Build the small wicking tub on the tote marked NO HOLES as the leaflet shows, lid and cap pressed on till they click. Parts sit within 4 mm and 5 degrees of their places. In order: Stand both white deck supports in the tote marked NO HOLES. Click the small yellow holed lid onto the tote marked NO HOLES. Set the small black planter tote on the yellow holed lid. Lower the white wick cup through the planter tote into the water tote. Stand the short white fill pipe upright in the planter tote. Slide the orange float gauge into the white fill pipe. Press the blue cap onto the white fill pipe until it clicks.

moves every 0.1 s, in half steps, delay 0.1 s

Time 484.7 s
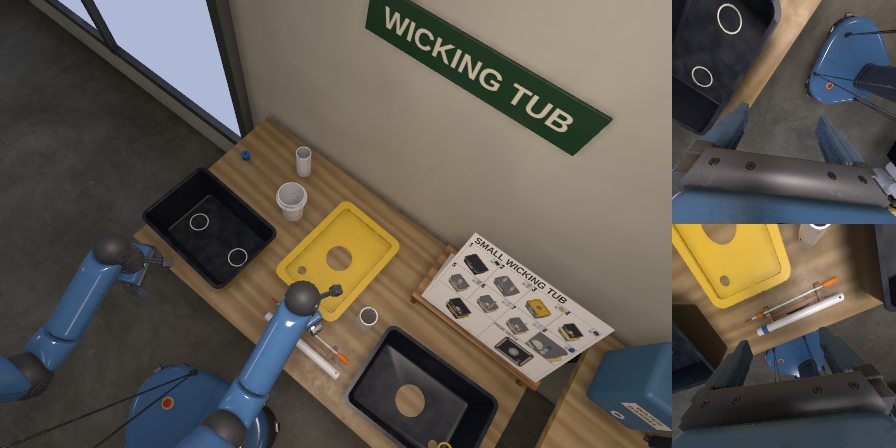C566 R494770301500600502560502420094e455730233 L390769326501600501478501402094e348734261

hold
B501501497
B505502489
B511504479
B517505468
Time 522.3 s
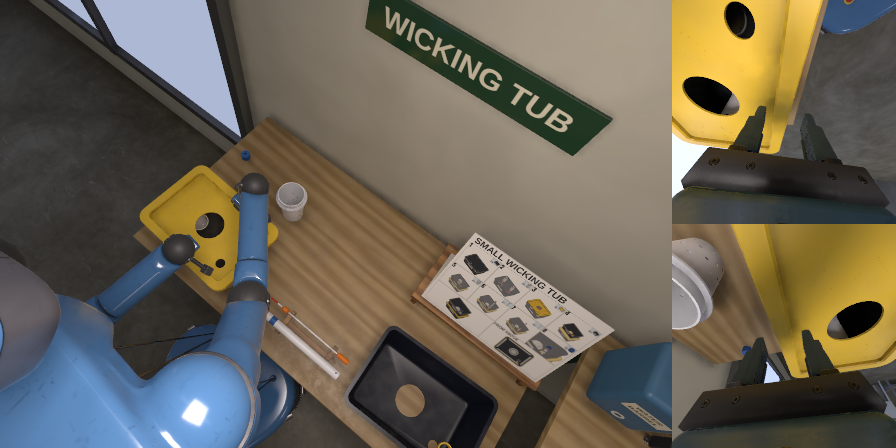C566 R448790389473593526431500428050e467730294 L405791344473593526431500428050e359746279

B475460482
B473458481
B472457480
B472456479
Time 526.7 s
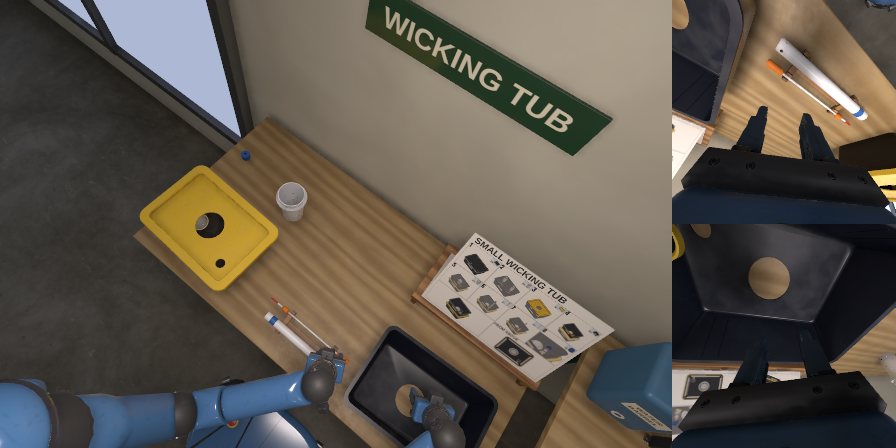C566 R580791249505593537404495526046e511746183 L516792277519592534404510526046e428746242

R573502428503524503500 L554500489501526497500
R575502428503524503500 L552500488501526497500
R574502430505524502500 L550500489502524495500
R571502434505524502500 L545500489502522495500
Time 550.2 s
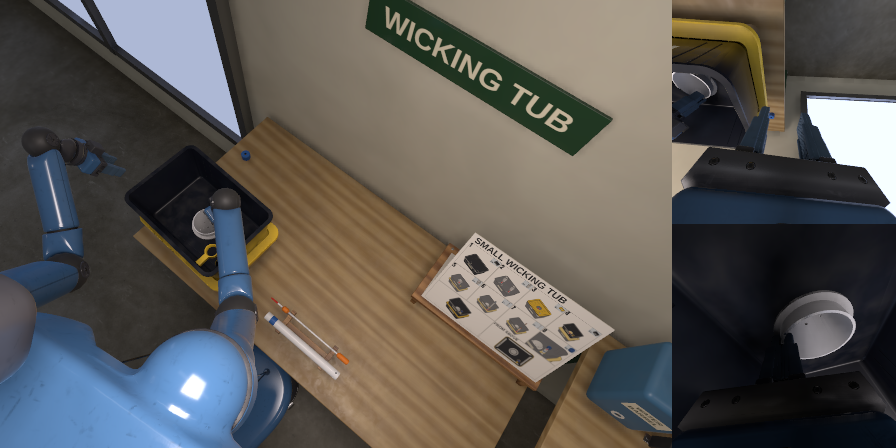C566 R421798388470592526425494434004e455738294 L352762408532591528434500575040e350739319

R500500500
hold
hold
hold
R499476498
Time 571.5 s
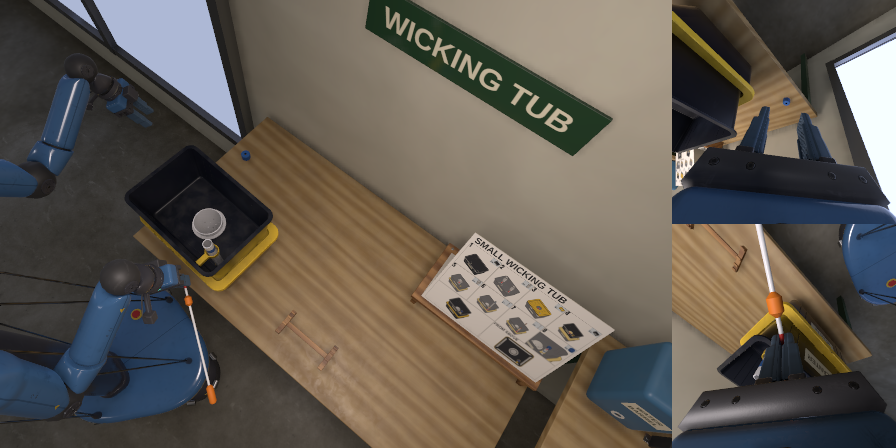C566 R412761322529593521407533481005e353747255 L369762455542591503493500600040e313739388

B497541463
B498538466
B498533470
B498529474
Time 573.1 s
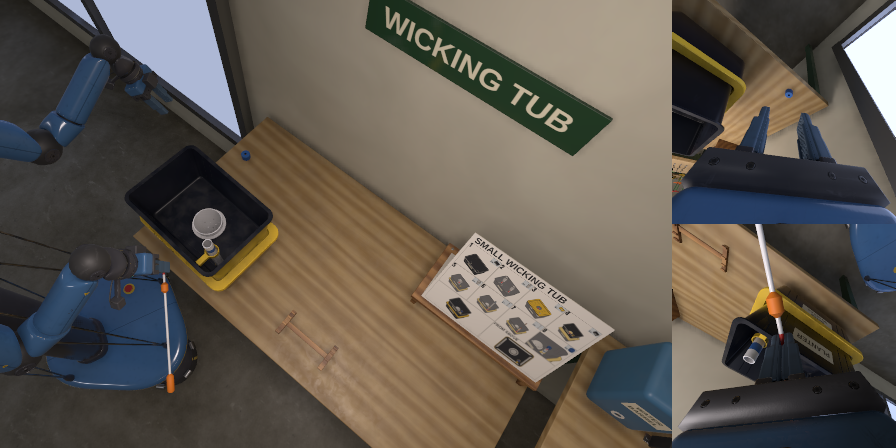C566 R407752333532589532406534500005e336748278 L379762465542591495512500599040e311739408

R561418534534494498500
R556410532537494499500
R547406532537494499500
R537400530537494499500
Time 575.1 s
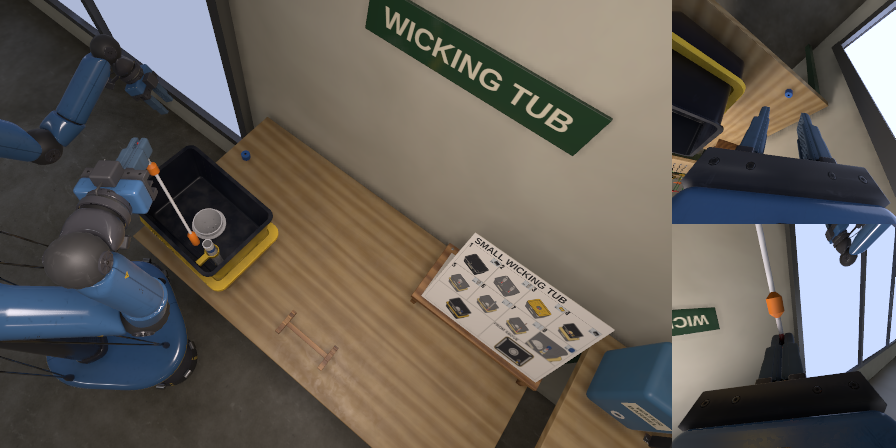C566 R426635350505521598400504504005e417702291 L379762465542591495512500599040e311739408

R502420505515498504500
R502436505512500503500
R502450504511500504500
R501474502
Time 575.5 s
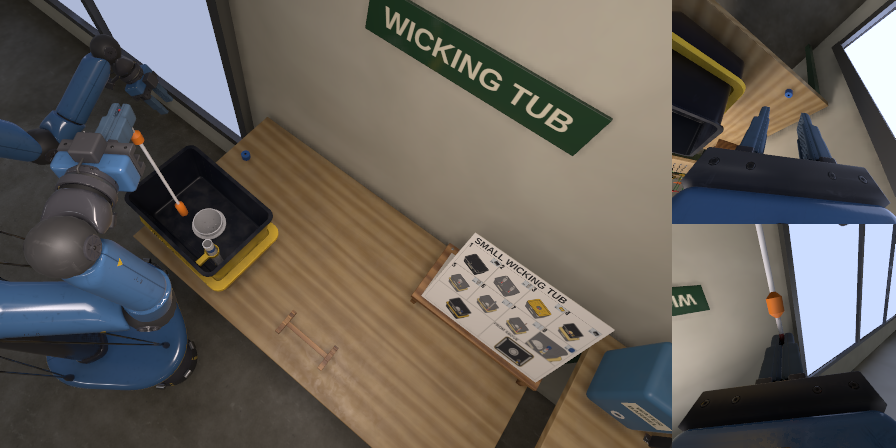C566 R426620351504512599400500504005e421693292 L379762465542591495512500599040e311739408

R500492500
hold
R500500500
hold
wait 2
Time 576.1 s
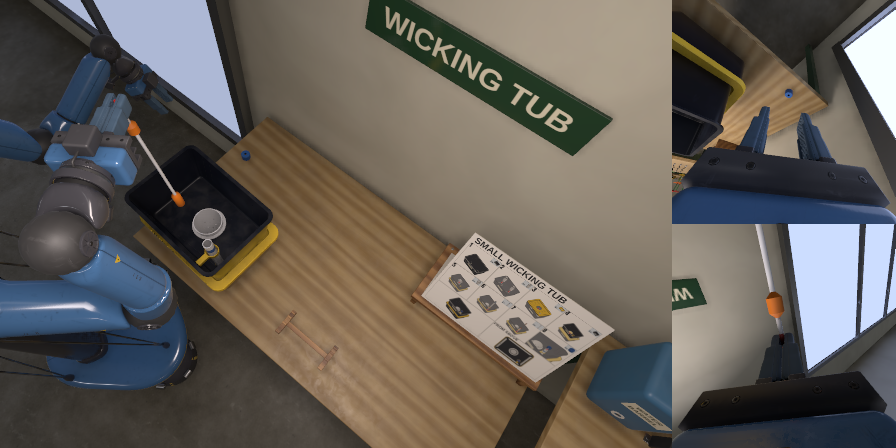C566 R426619351504511599400500504005e422692292 L379762465542591495512500599040e311739408

R499502498
hold
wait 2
L500502500
R498508501e500510500 L500508500e500510500
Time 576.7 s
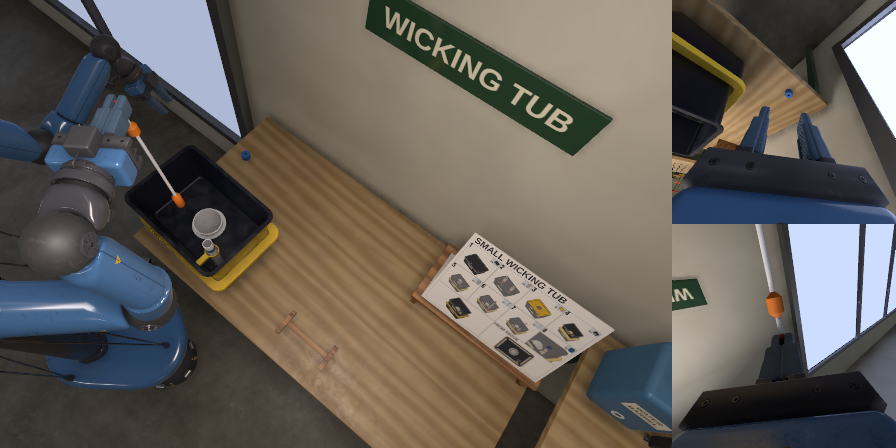C566 R426619351504511599400500504005e421692292 L379762465542591495512500599040e311739408

R500518500e500522500 L500518500e500520500
R500528500e500530500 L500528500e500530500
R500536500e500538500 L500536500e500536500
R500546500e497548499 L500546500e499542498
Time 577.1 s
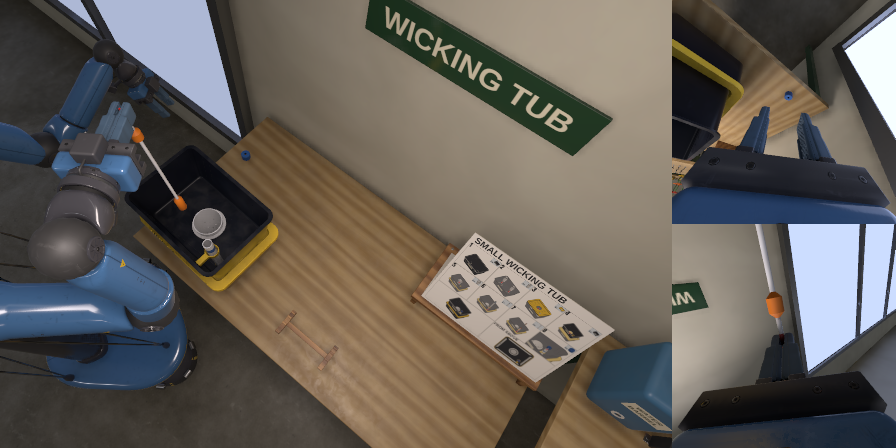C566 R426626351504511599400500504005e421699292 L379768465542591495512500599040e311745408

R500548500e496552500 L500550500e498542496
R500544500e497546499 L500544500e499540498
R497538499e500540500 L498536501e500540500
R497540499e500542500 L497540499e500540500
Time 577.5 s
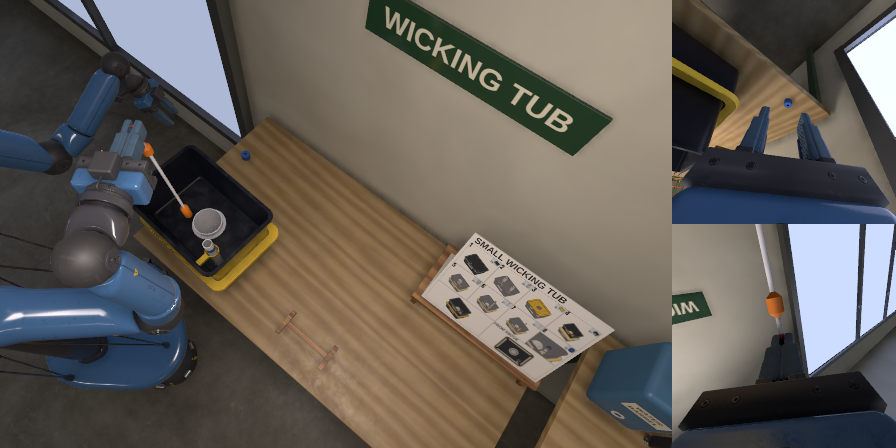C566 R426636351504511599400500504005e421709292 L379778465542591495512500599040e311754408

R500538500e500540500 L499540498e500540500
R500538500e500540500 L500538500e500540500
R500538500e500540500 L500536500e501540502
R500540500e500542500 L500538500e500540500
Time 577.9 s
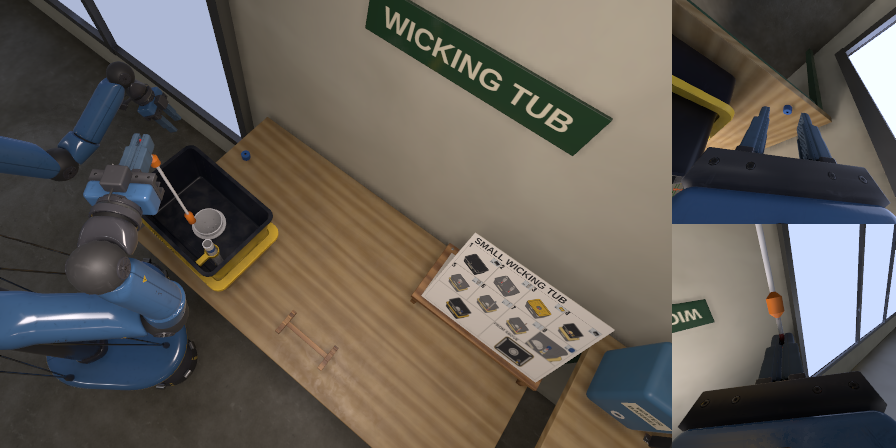C566 R426645351504511599400500504005e421718292 L379787465542591495512500599040e311763407

R499536498e500540500 L500538500e500540500
R497538499e500540500 L500540500e500540500
R498538501e500540500 L500538500e500540500
R500538500e500542500 L500538500e500540500
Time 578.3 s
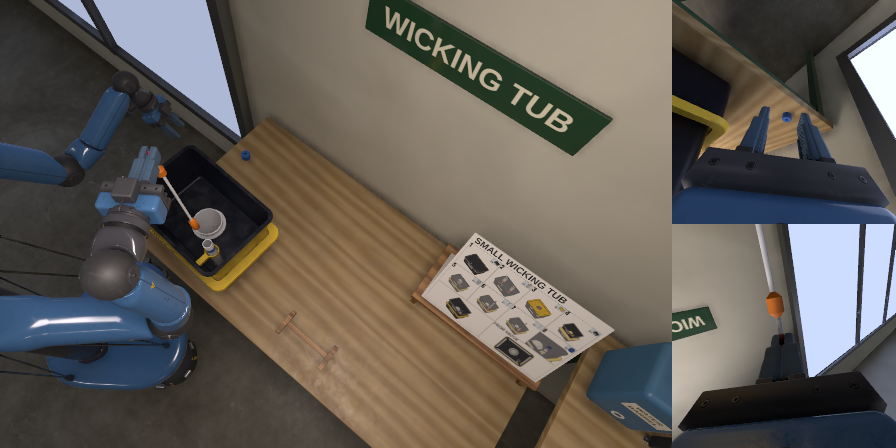C566 R426654351504511599400500504005e421727292 L379796465542591495512500599040e311772407

R500538500e499542498 L500538500e500540500
R500540500e500542500 L500540500e500540500
R499538498e500540500 L500538500e500540500
R499538498e500540500 L498538501e500540500
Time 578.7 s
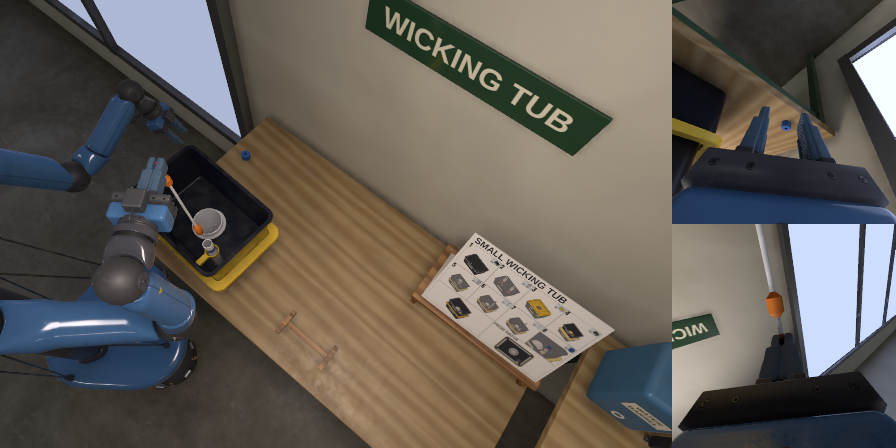C566 R426662351504511599400500504005e421736292 L379805465542591495512500599040e311781407

R500538500e500540500 L497538499e500540500
R500538500e500540500 L499538498e500540500
R498538501e500542500 L500540500e500540500
R498536501e500538500 L500536500e501540502
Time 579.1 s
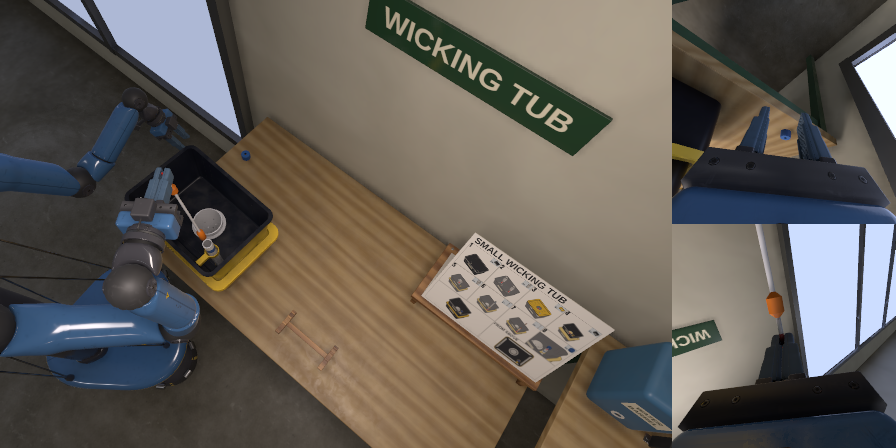C566 R426672351504511599400500504005e421745292 L379815465542591495512500599040e311790407

R500530500e504532500 L500528500e502538504
R499518498e504522500 L500518500e502528504
R499508498 L500510500e501514502
hold
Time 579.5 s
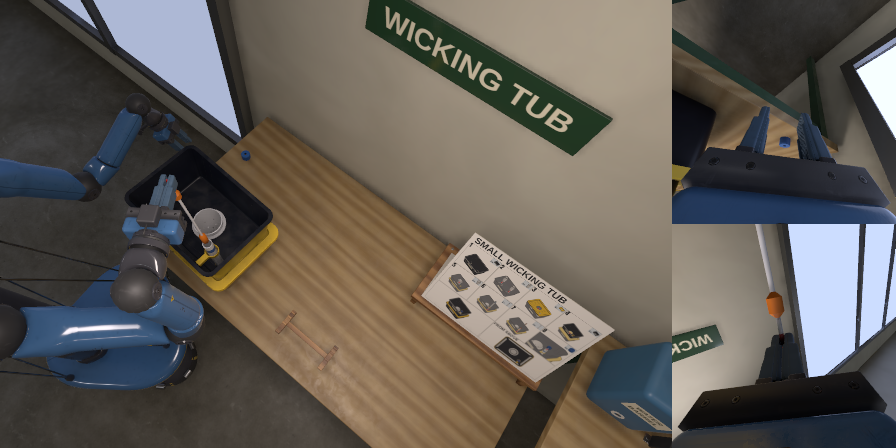C566 R426676351504511599400500504005e422749292 L379819465542591495512500599040e311796408

hold
hold
hold
R499516498
R498534496
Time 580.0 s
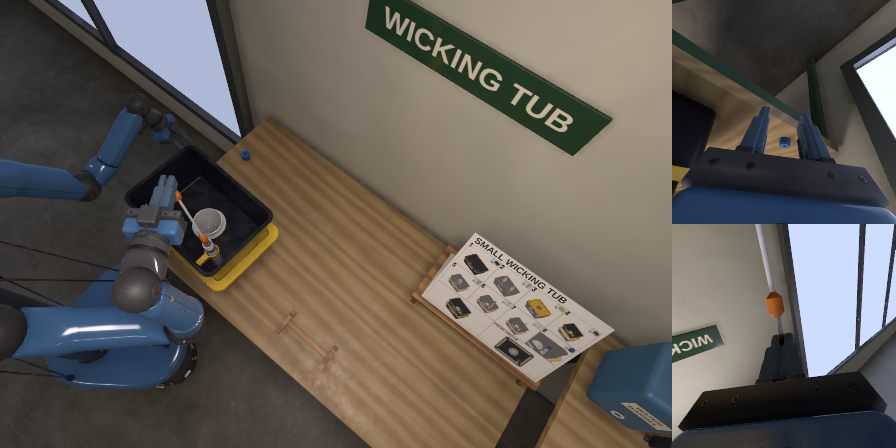C566 R426677351504511599400500504005e421750292 L379819465542591495512500599040e311796408

R498544496
R497550499
R500564500
R500580500
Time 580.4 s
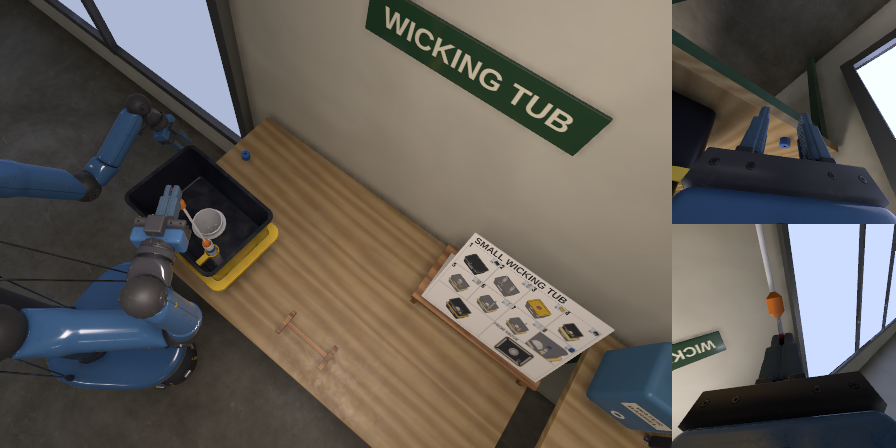C566 R426691350504511599400500504005e415762291 L379819465542591495512500599040e311796408

R500592500
R500598500
R497600499
R497600499
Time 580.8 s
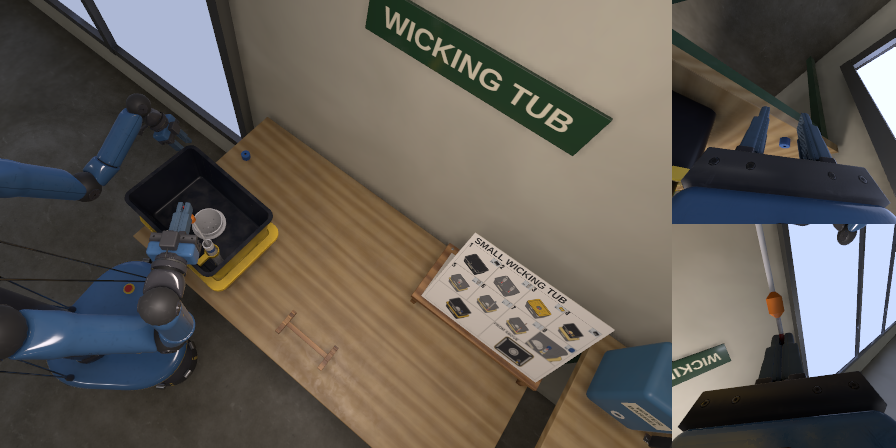C566 R426710350504511599400500504005e400780289 L379819465542591495512500599040e311796408

R498602501
R500602500500500500500
R500596500
R500588500
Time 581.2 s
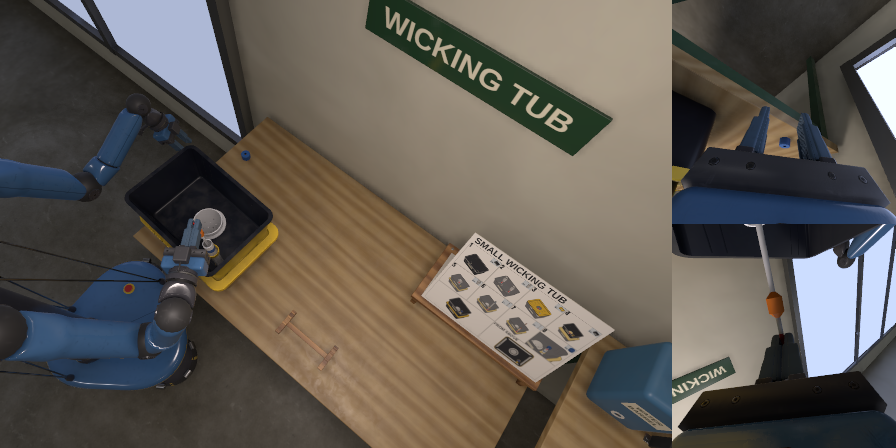C566 R426735350504510599400500504005e381794286 L379819465542591495512500599040e311796408

R500580500
R500570500
R499558498
R499550498
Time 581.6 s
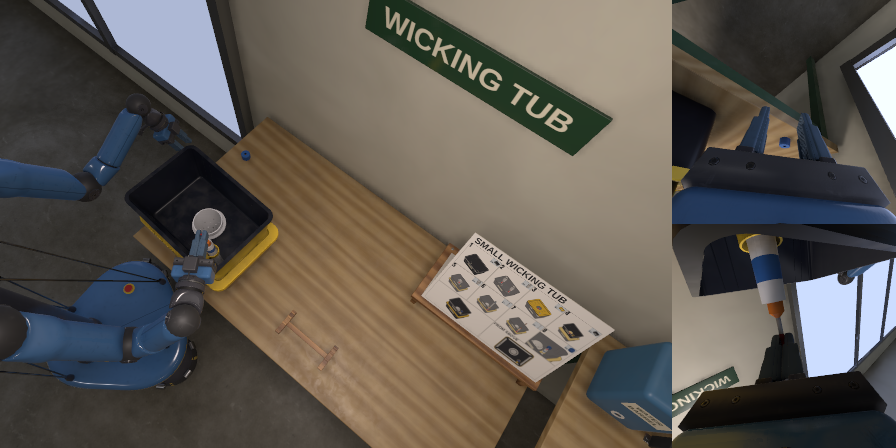C566 R426750350504510599400500504005e369800284 L379819465542591495512500599040e311796408

R500538500
R500528500500500500517
R500514500
hold
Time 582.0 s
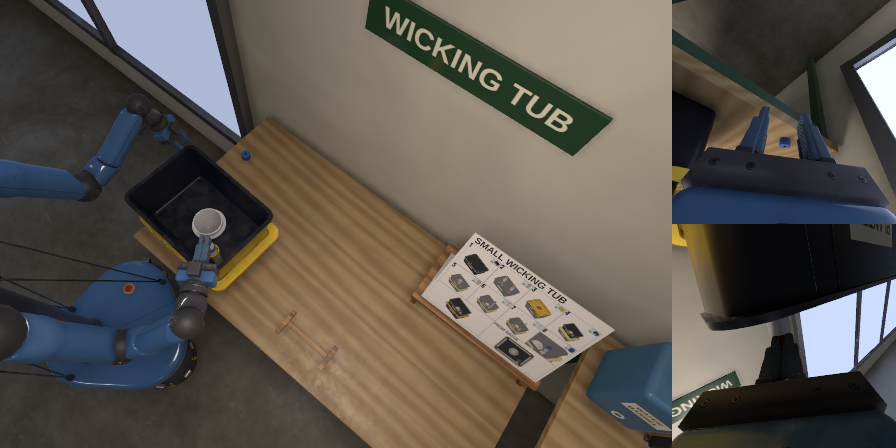C566 R426755350504510599400500504007e364801284 L379819465542591495512500599040e311796408

hold
hold
hold
hold
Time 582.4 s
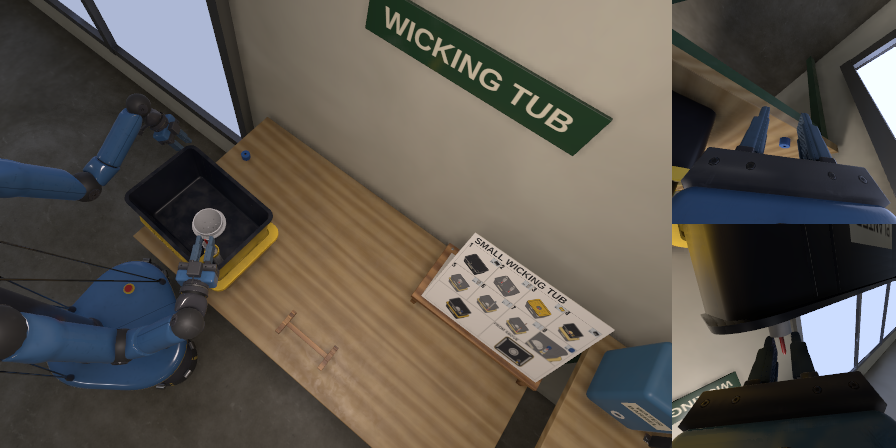C566 R426755350504510599400500504022e364801284 L379819465542591495512500599040e311796408

hold
R500482500 L517500499500494500518
R500460500 L541500499503488501500
R504444498496502502500 L566502502503482501500
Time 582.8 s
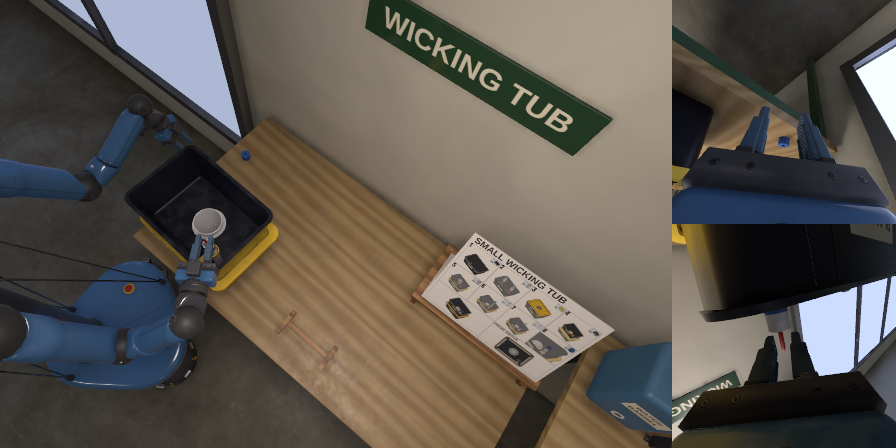C566 R426750350504510599400500504022e367800284 L383819465542591497507500600040e313795408

R512442497494502501500 L581502501502476499500
R525460493486504504500 L592502501503472497500
R538486488480508504500 L597502503503470497500
R550514480474510505500 L598502500500468496500
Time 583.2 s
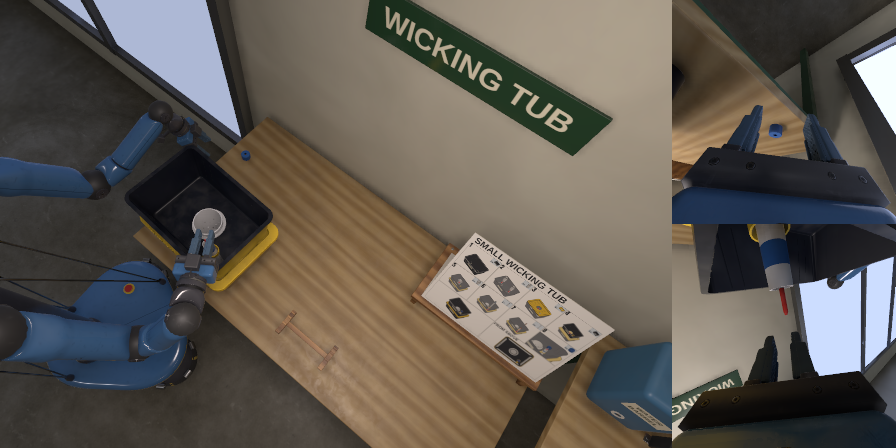C566 R433743348508523597400498509022e380795285 L405820466542590508484499599058e323791409

R560538473468510507500 L597500501499468494500
R566556471467508506500 L586500502501472493500
R568566470467508504500 L574500500501478493500
R567572473467506504500 L555500500500484496500
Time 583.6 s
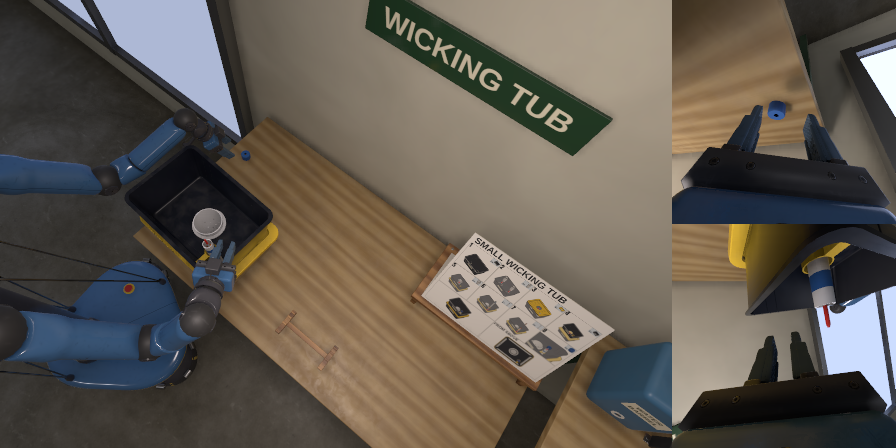C566 R445754343512544589401497515022e388790285 L422820466544589516466499594058e334785409

R565576474468506501500 L538498501500488496500
R564580476470506502500 L518498501
R562580477473506503500 L504500498500498500500
R563580479473508503500 L500498500
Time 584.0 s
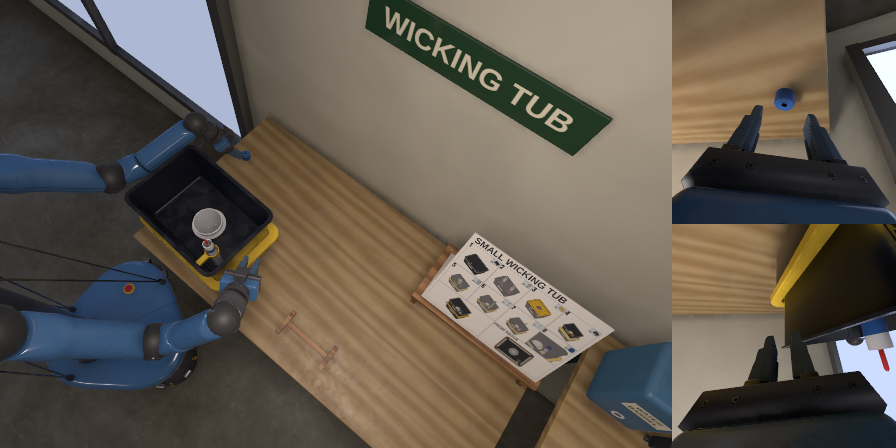C566 R460771337513563576402498519022e392787286 L427820466544588519461500592058e337783410

R559578481473508503500
R552568484477508502500
R544558485481508502500
R534544487486506502500
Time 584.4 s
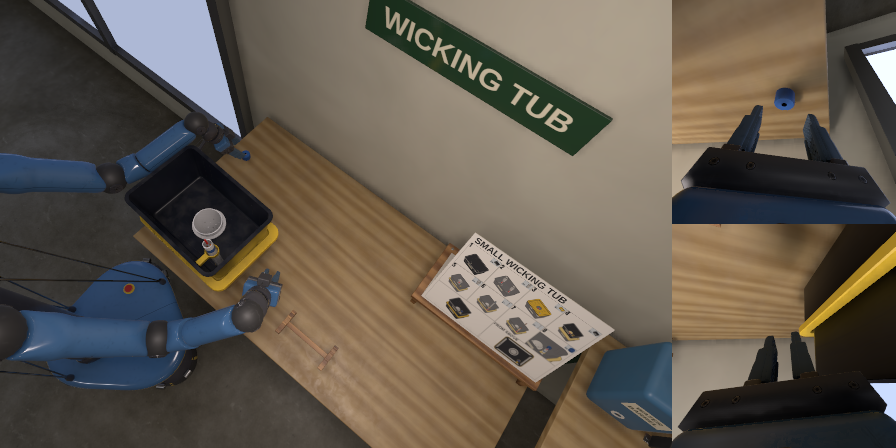C566 R472787333515576563403499525022e395785287 L427820466544588519461500592058e337783410

R526532491489504500500
R514518496
R504506498
hold
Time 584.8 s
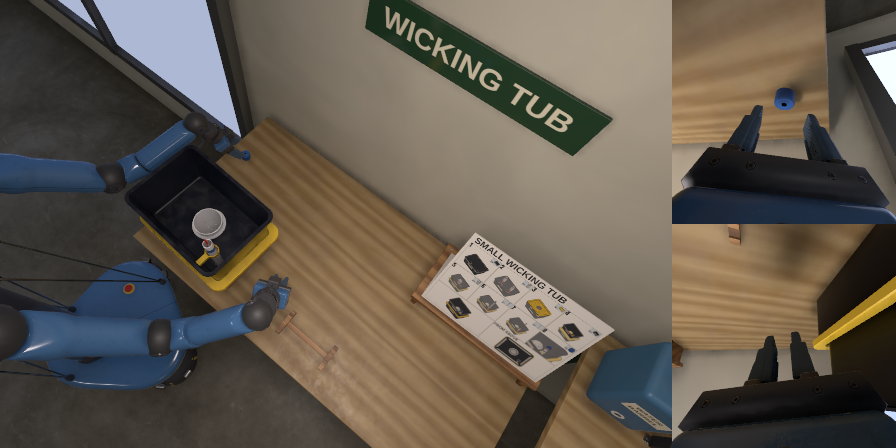C566 R475791332516579560403500526022e396784288 L427820466544588519461500592058e337783410

hold
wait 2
L508516503
L516532506
L521542508
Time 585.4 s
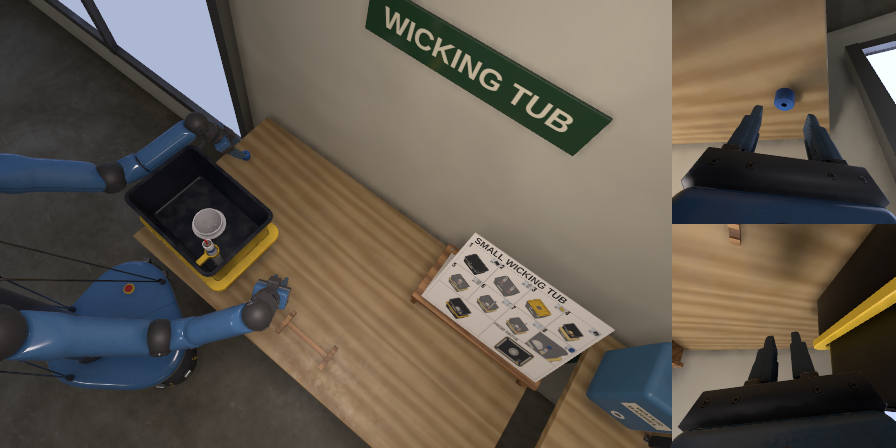C566 R475791332516579560404500526022e396784288 L429824467544588519461500592058e338782410

L522544510
L519538509
L514528507
L508514503
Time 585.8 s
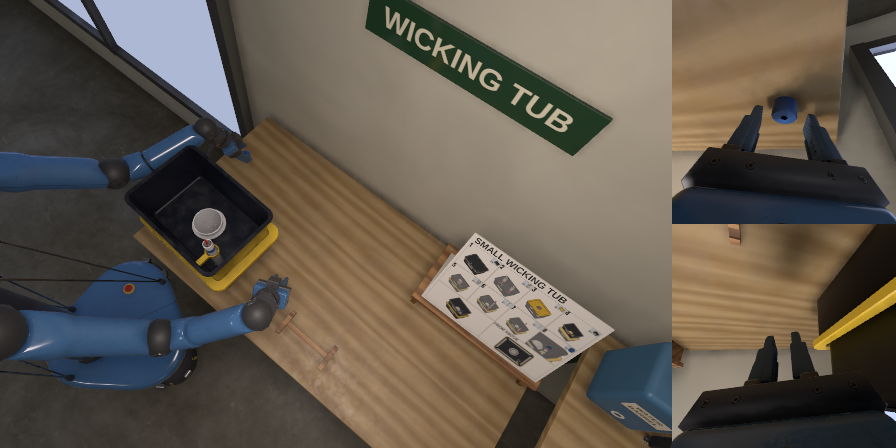C566 R475791332516579560404500526022e396784288 L433832468544588518461500592058e342778412

hold
hold
L497500499500500500460
hold
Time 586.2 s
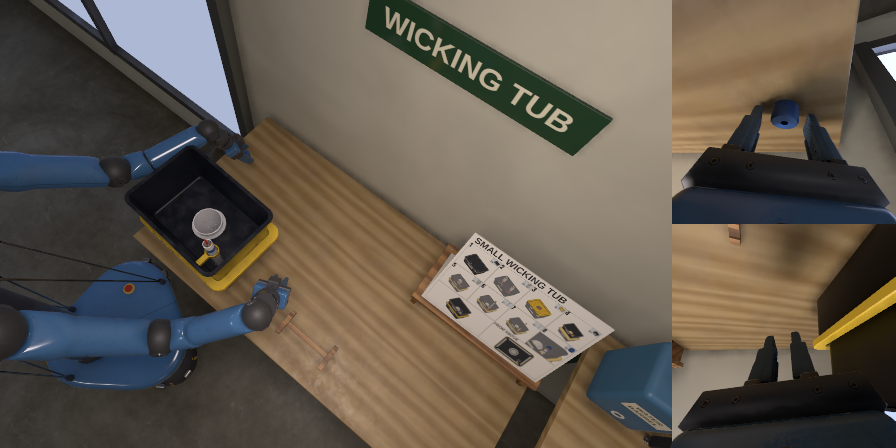C566 R475791332516579560404500526022e396784288 L433833469544588519461500592058e342777412

hold
hold
hold
hold
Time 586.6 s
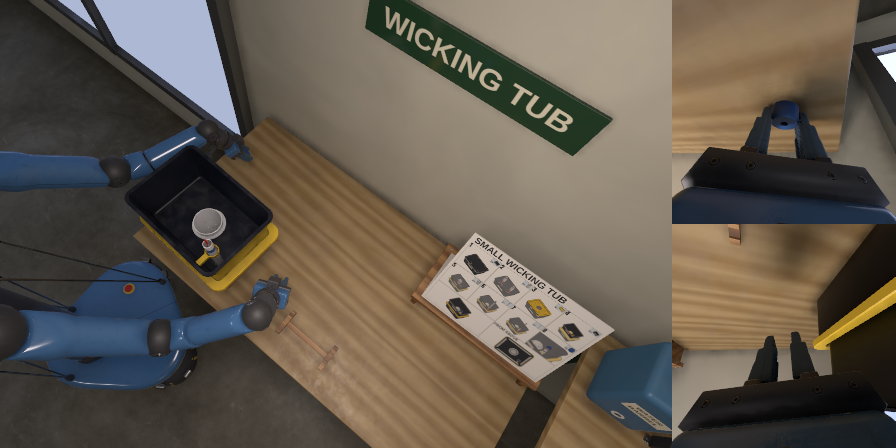C566 R475791332516579560404500526022e396784288 L433833469544588519461500592033e342777412

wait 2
R500496500 L500496500
R500490500e500490500 L500490500e500490500
R498480501e500480500 L500480500e500478500
R497470499e498470501 L500470500e500470500
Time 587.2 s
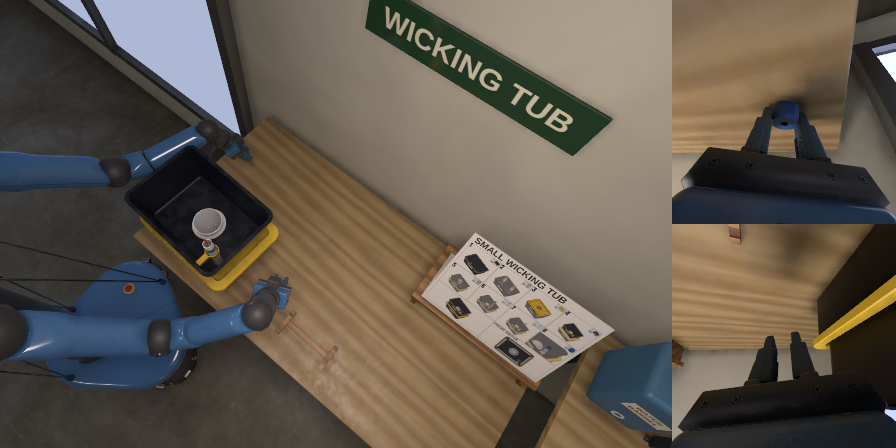C566 R475789332516579560404500526022e396781288 L433831469544588519461500592033e342775412

R497462499e500464500 L500462500e500464500
R500454500e503458501 L500452500e498462501
R500452500e504458500 L498450501e498462501
R500454500e503458501 L498454501e498462501
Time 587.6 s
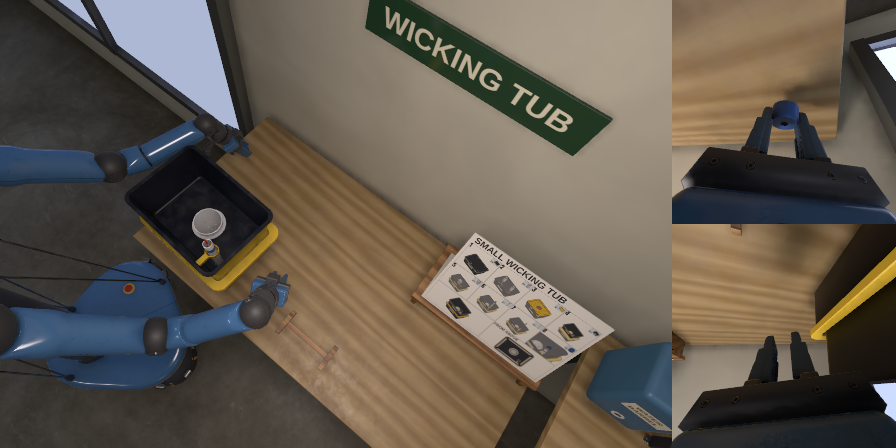C566 R475781332516579560404500526022e397773288 L433822469544588519461500592033e342767412

R500458500e500460500 L499460498e500462500
R500462500e500462500 L499464498e500462500
R500462500e500462500 L500464500e500462500
R500462500e500462500 L500462500e500462500
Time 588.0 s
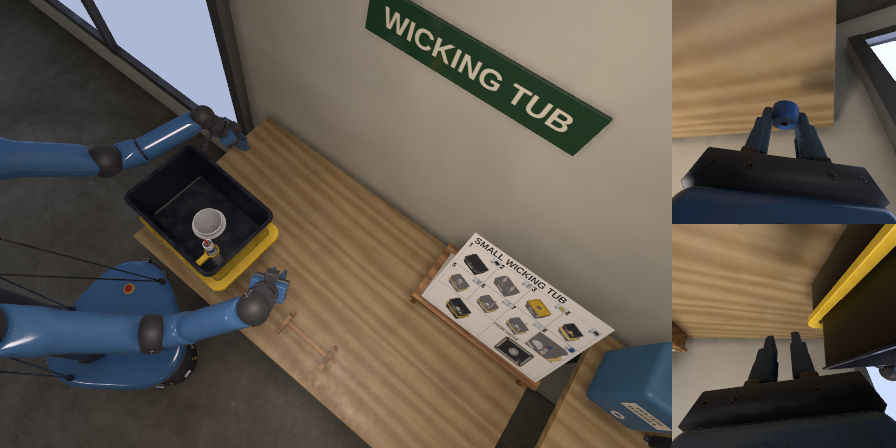C566 R475772332516579560404500526022e397764288 L433813469544588519461500592033e342758412

R500464500e500462500 L500462500e500462500
R499462498e500462500 L500460500e498462501
R497460499e500462500 L500460500e498462501
R498460501e500462500 L499462498e498462501
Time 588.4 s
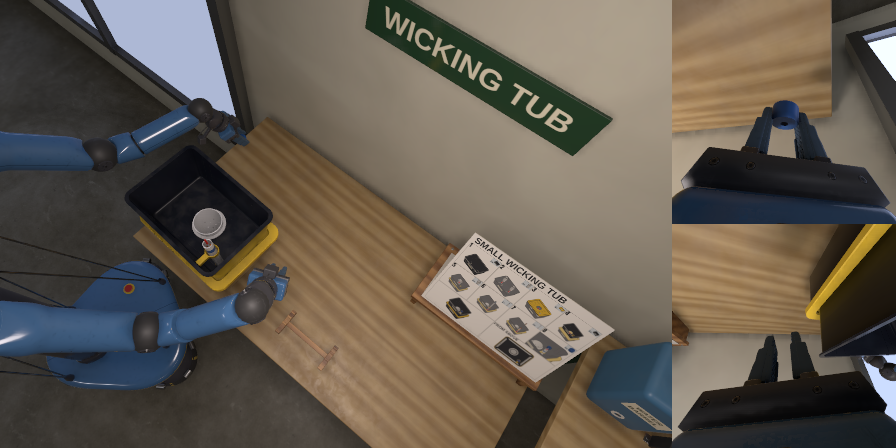C566 R475762332516579560404500526022e397756288 L433803469544588519461500592033e342750412

R500464500e498462501 L497464499e498462501
R500462500e500460500 L498462501e498460501
R500458500e500458500 L500458500e500460500
R500458500e500460500 L500458500e500460500
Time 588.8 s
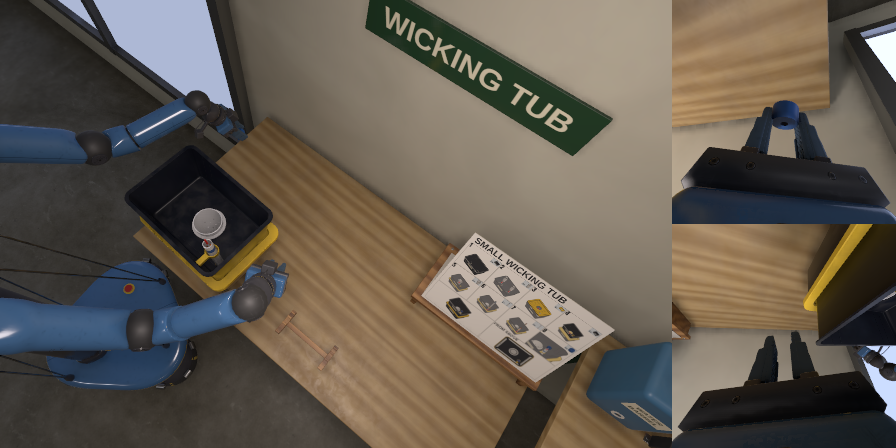C566 R475754332516579560404500526022e397747288 L433796469544588519461500592033e342741412

R499460498e500460500 L500460500e500460500
R499460498e500460500 L500458500e500460500
R498462501e500460500 L500460500e500460500
R498460501e500460500 L500460500e500460500
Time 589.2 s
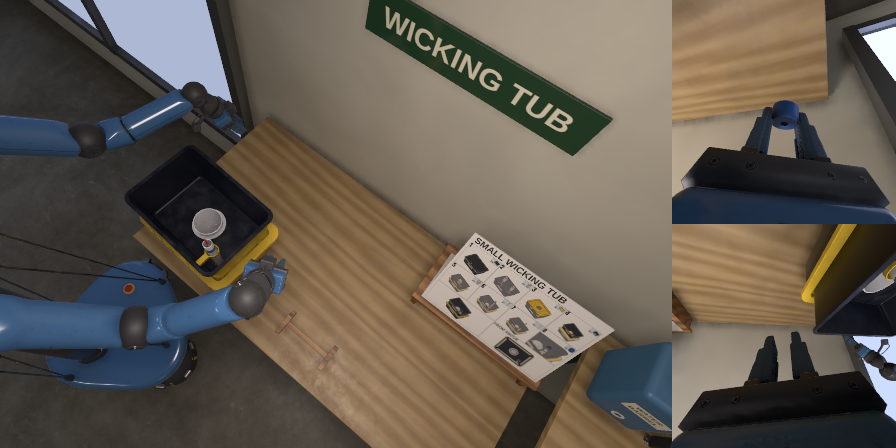C566 R475745332516579560403500526022e397738288 L433786469544588519461500592033e342732412

R500458500e500460500 L500460500e498462501
R500460500e500460500 L500462500e498462501
R500466500e498462501 L499466498e498462501
R500476500e496466500 L499474498e500462500
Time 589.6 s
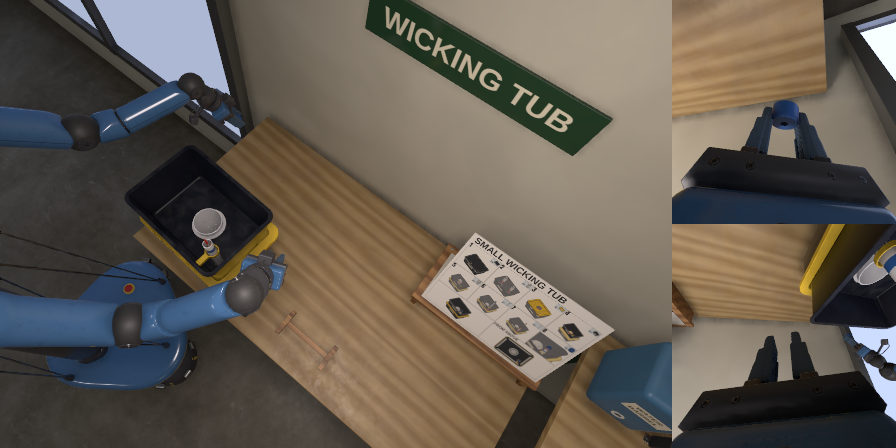C566 R475736332516579560404500526022e397729288 L433778469544588519461500592033e342723412

R499484498e496478500 L500484500e500476500
Le498492501
hold
hold
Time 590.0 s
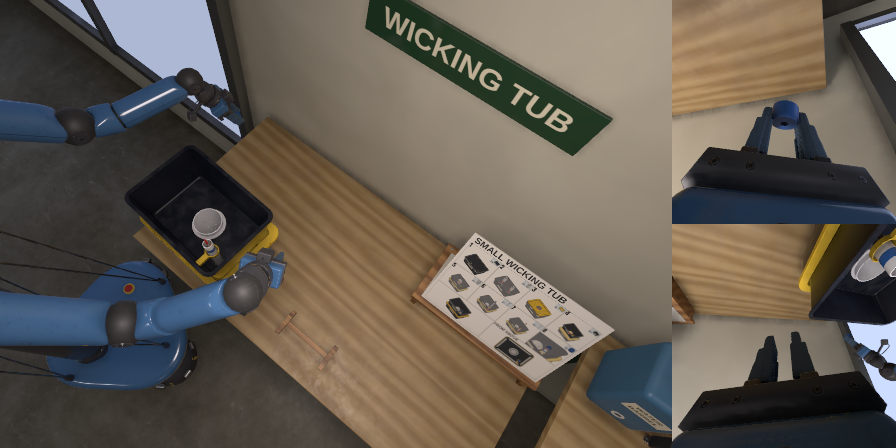C566 R475734332516579560404500526022e396727288 L433776469544588519461500592033e342720412

hold
R498498501
L498496495
L497488473500504500500
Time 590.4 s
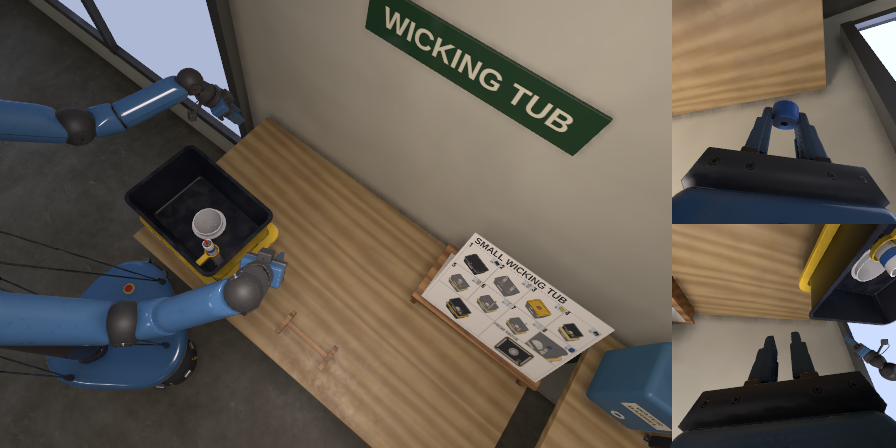C566 R475734332516579560404500526022e396727288 L433776469544588519461500592033e342721412

L500480450500508500500
L502474429498510501500
L500470415499510503500
L499466404499512503500
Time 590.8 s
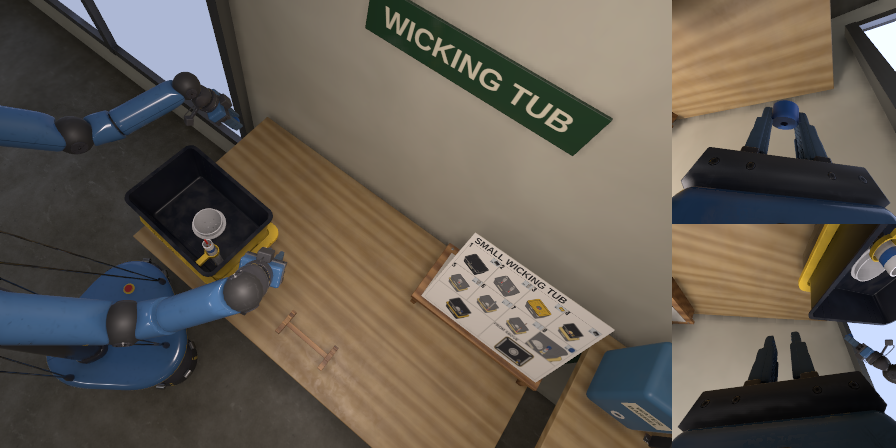C566 R475734332516579560404500526022e396727288 L433771456544588516466500594033e338727405

L499464398499514503500
L498464396499514503500
L496464397499514503500
L497464399498512501500
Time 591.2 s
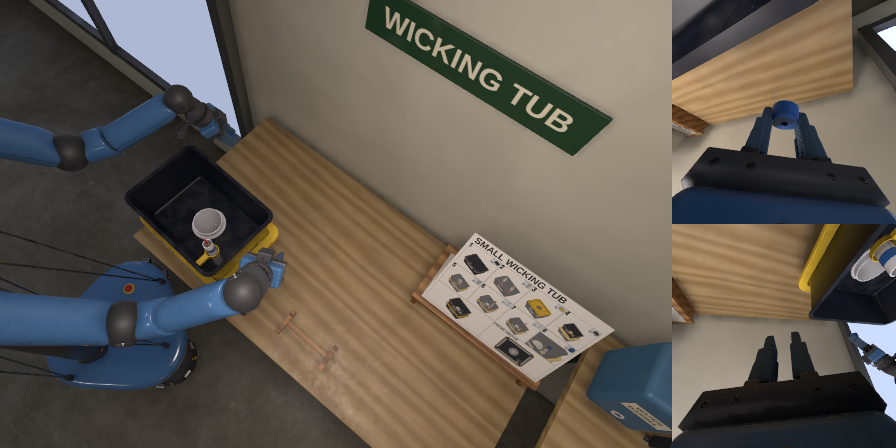C566 R475734332516579560404500526022e396727288 L433762431544589511477500597033e336732395

L498464396498512501500
L498464396498512501500
L495466395500512500500
L494468396500514500500
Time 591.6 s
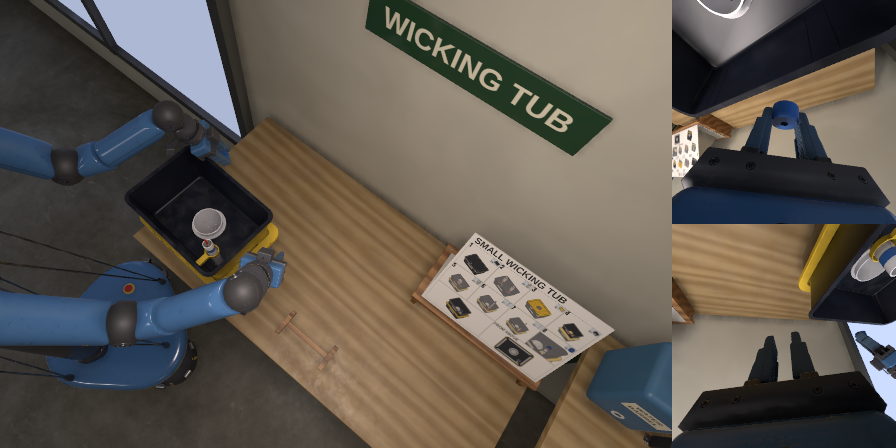C566 R475734332516579560404500526022e396727288 L432756411545589507485500599033e334734387

L494470396498516501500
L495472395498516501500
L495472393500516500500
L493474394500518500500
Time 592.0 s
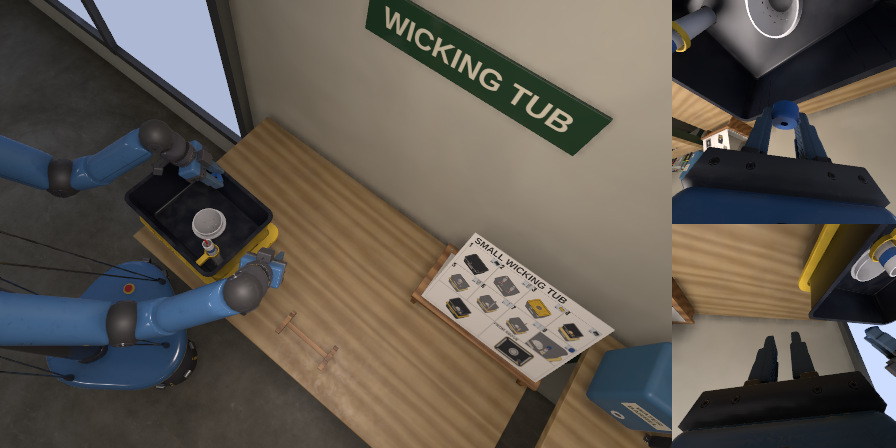C566 R475734332516579560404500526022e396727288 L431748384545589501498500600033e335735379

L493478394499518498500
L494480391499518498500
L495484393499518498500
L495490404498518496500
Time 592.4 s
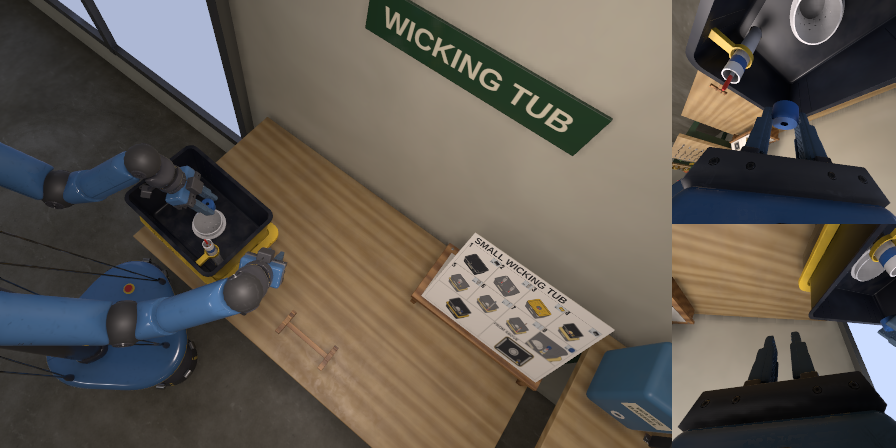C566 R475734332516579560404500526022e396727288 L429744360546589495512500599033e335735371

L495500419498514496500
L497510444499510498500
L498516470500506500500
L500512489
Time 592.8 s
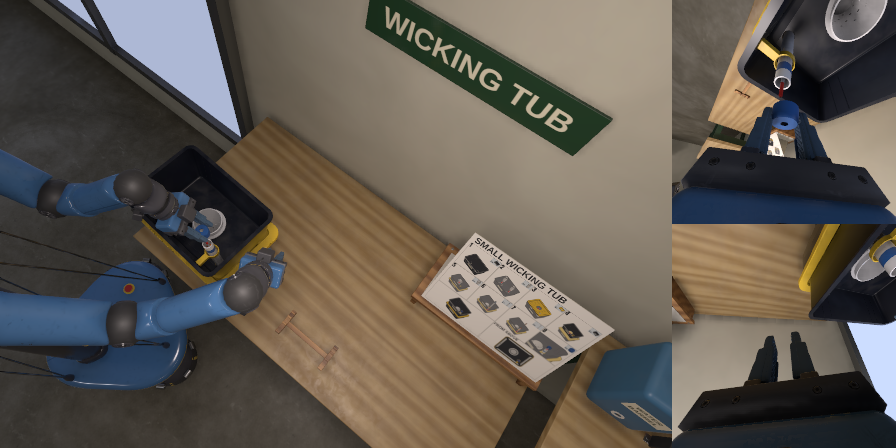C566 R475734332516579560404500526022e396727288 L429745348547588491519500598033e334735366

hold
hold
hold
L497514499
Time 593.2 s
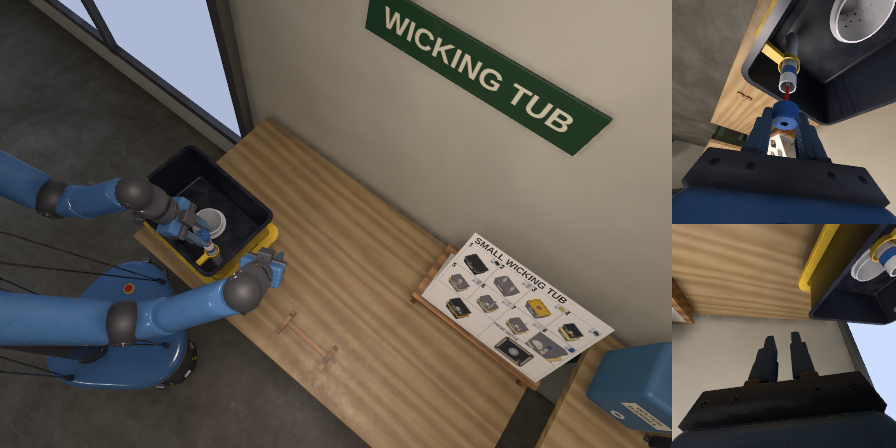C566 R475734332516579560404500526022e396727288 L429746347546588491520500598033e334735366

L497530499
L498536501
L500534500
L500530500
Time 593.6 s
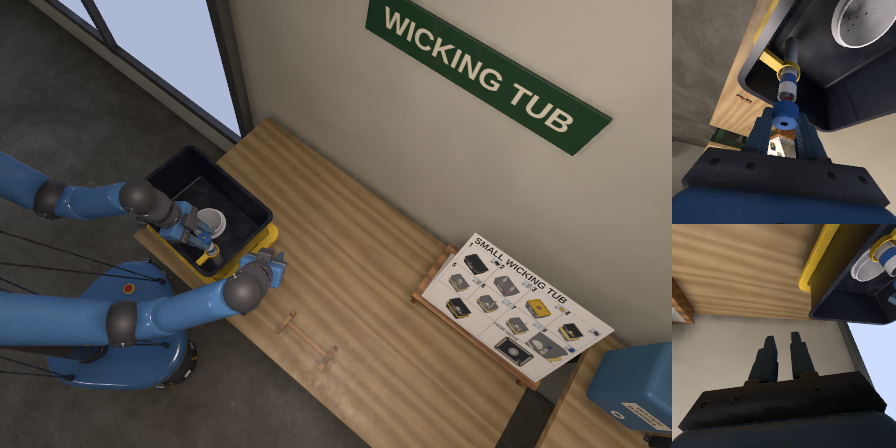C566 R475734332516579560404500526022e396727288 L428754347546588491520500598033e331737367

L500524500
L500522500
L497524499
L497524499
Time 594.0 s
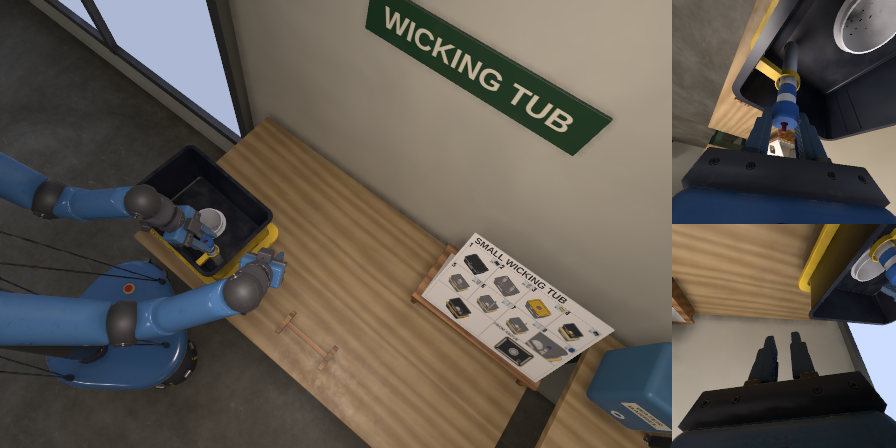C566 R475734332516579560404500526022e396727288 L428760347546588491520500598033e329738367

L500524500
L500524500
L496532502
L498532501
